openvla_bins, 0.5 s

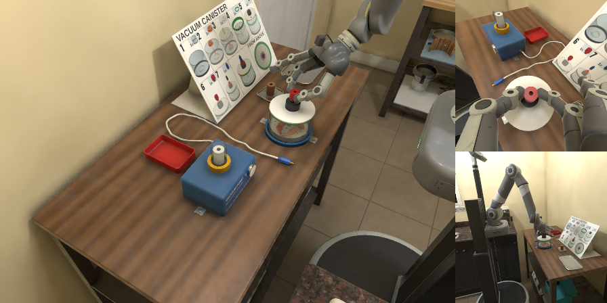R 197 -173 1015, -68 65 35, -37 -71 60, 20, tips 0 -24 175, 30 98 175, 0 20 177, -30 99 175. Base. Camera 776, 0 -68 -73

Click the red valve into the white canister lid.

128 131 131 128 128 128 9 128 128 128 128 128 128 128 128 128 128 128 128 128 128 128
